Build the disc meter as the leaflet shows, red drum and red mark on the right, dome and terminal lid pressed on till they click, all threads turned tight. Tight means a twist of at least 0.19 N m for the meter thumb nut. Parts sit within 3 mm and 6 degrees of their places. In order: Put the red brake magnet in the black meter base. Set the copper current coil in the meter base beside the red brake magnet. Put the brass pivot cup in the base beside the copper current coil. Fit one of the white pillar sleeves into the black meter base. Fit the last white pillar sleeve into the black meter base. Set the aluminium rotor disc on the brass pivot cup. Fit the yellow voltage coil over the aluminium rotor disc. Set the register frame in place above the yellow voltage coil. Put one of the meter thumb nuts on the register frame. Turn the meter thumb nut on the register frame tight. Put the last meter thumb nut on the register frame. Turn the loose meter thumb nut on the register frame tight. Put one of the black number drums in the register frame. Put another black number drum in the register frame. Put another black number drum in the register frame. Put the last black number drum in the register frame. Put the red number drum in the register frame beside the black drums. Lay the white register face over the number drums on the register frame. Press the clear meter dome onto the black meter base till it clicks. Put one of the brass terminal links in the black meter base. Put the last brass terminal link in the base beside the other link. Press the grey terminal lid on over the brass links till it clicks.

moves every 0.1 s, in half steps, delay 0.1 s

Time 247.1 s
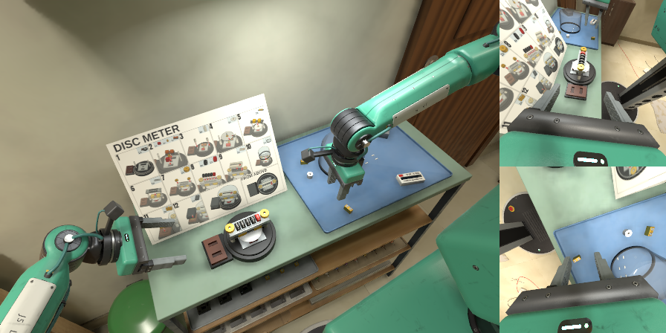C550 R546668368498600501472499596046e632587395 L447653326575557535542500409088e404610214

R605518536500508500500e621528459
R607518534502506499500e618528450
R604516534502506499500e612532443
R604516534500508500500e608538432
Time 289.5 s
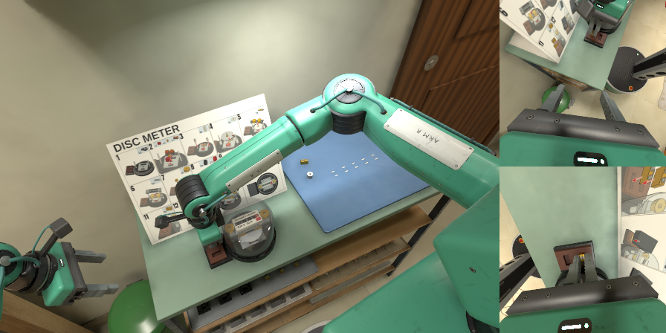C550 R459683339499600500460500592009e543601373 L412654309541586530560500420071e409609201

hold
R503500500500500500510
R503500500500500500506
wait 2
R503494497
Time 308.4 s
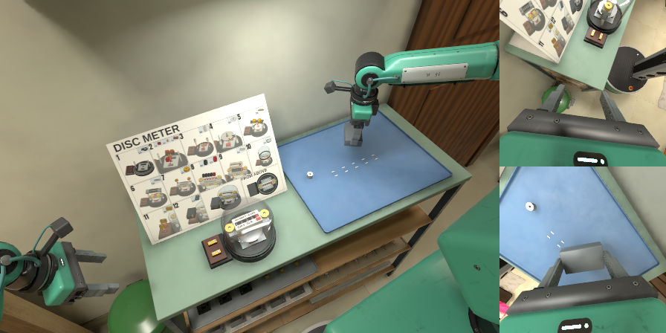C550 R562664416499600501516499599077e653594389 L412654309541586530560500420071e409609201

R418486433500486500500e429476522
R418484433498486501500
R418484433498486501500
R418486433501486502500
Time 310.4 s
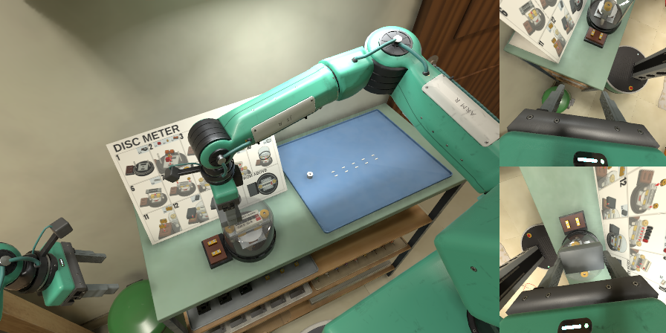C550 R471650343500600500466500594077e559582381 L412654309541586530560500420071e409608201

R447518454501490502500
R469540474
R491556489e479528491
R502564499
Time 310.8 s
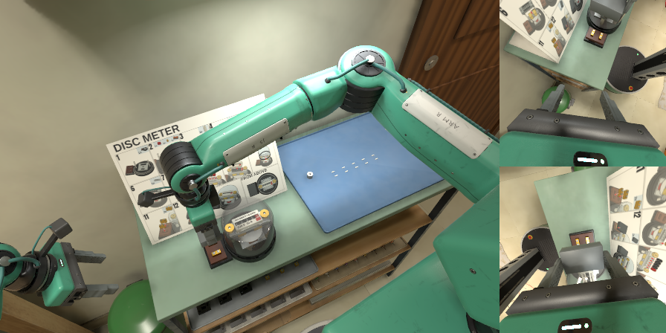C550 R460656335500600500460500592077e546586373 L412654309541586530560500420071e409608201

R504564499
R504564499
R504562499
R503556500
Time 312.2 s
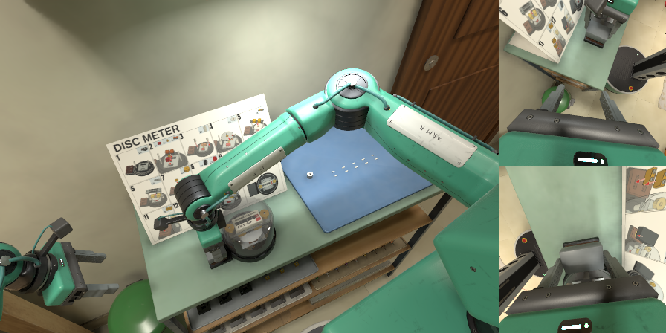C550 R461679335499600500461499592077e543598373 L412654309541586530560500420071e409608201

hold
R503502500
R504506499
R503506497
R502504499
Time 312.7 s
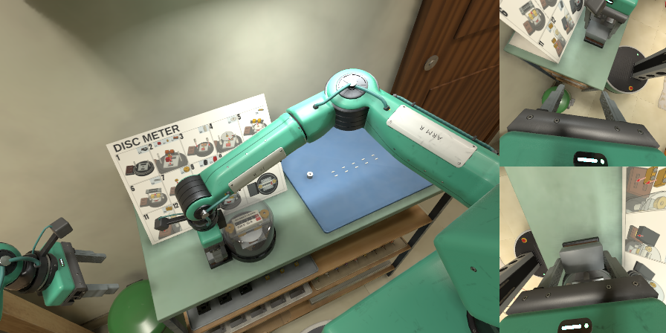C550 R461679335499600500461500592077e543599373 L412654309541586530560500420071e409608201

R502506499
R503508500
R503508500
R503508500
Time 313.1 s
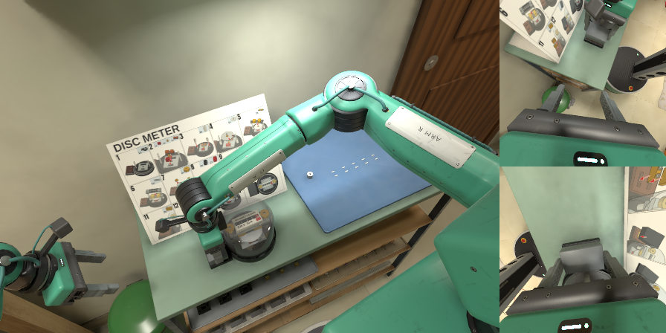C550 R461681335499600500461500592077e543600373 L412654309541586530560500420071e409608201

hold
hold
hold
R504504499
R504508499
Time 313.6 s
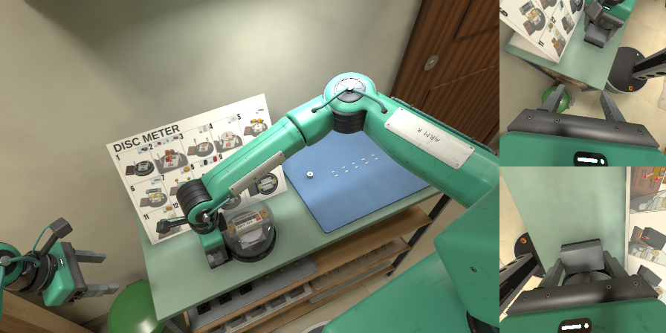C550 R461683335499600500461500592077e543600373 L412654309541586530560500420071e409608201

R504512499
R504518499
R504524499
R503526500
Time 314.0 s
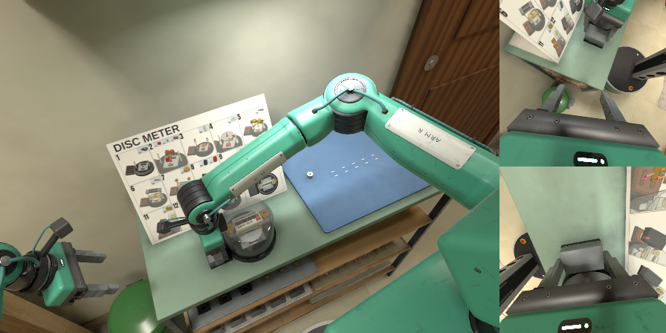C550 R461683335499600500461499592077e543601373 L412654309541586530560500420071e409608201

R503526500
hold
R503518500
R503510500
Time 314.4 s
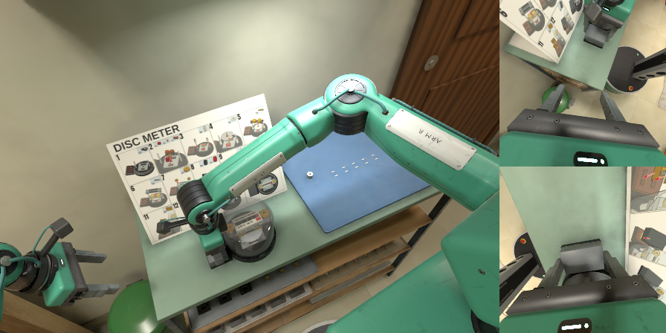C550 R461683335499600500461500592077e542601373 L413654309541586530560500420071e409608201

R503500500
R503494500
R504492499
hold
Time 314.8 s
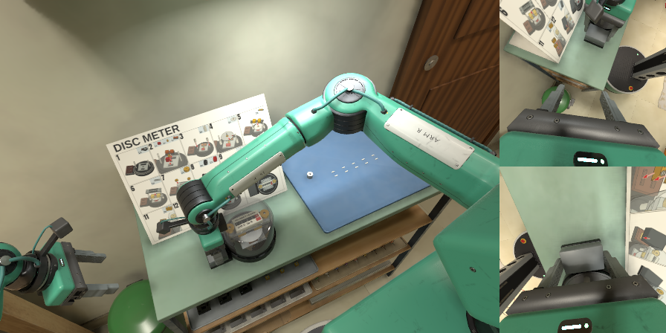C550 R461683335499600500461500592077e543601373 L412654309541586530560500420071e409608201

hold
hold
R503496500
R503498500
hold
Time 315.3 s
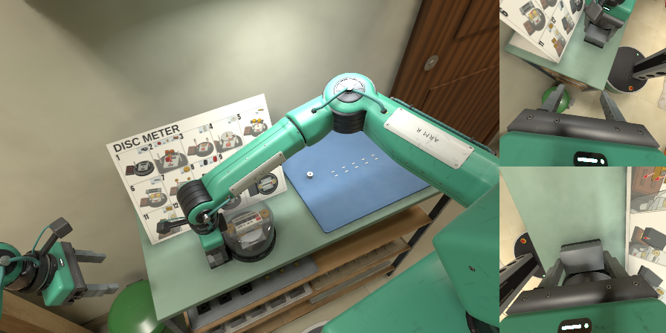C550 R461683335499600500461500592077e543601373 L412654309541586530560500420071e409608201

R503498500500500500510
R503498500500500500508
hold
hold
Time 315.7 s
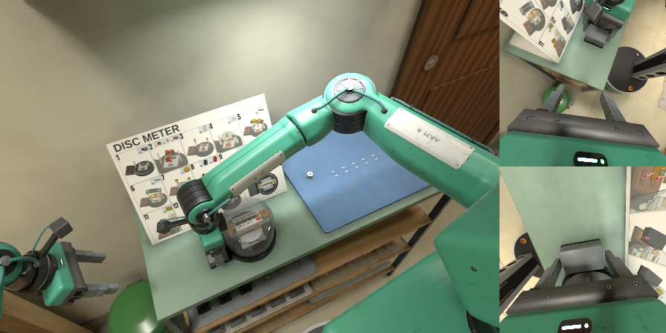C550 R461683336499600500461500592085e543601373 L412654309541586530560500420071e409608201

R503496497
R503480497
R503458497
R505428493
R509406486500500500515
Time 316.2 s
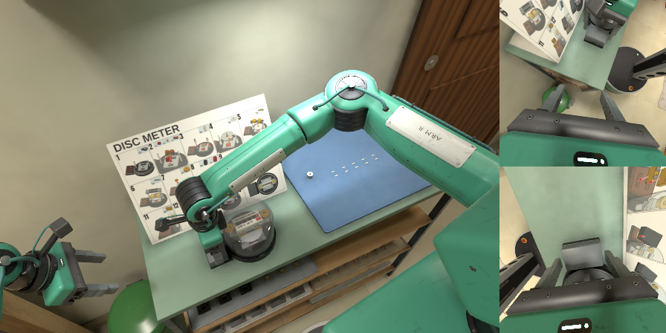C550 R461679335499600500461500592085e543598373 L412654309541586530560500420071e409608201

R518404469
R525414452e505444488
R523438453
R518460463
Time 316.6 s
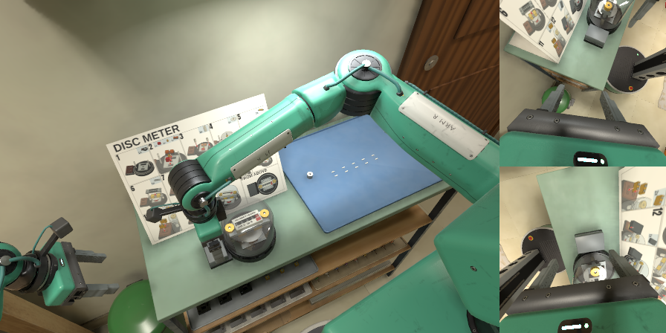C550 R464660329499600500460500592100e546587372 L412654309541586530560500420071e409608201

R511482480
R506494495
hold
hold
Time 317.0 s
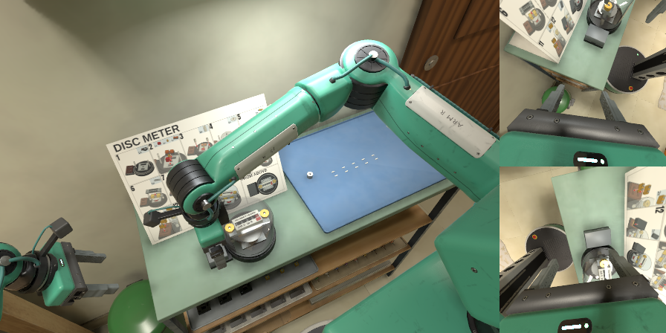C550 R466655324499600500461500592100e546583371 L412654309541586530560500420071e409608201

hold
hold
hold
hold
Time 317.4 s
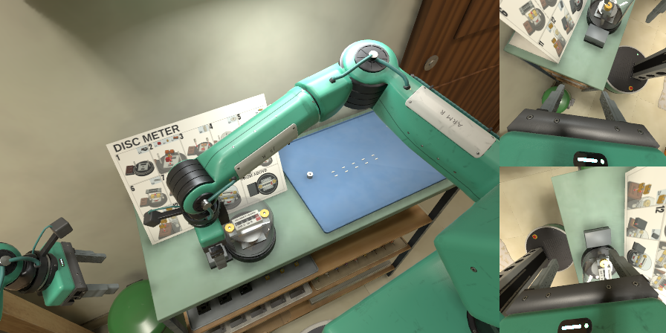C550 R466655324499600500461500592100e546583371 L412654309541586530560500420071e409608201

hold
hold
hold
hold
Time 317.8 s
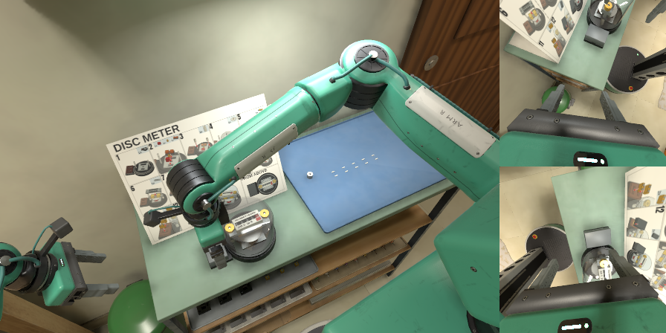C550 R466655324499600500461500592100e546583371 L412654309541586530560500420071e409608201

done
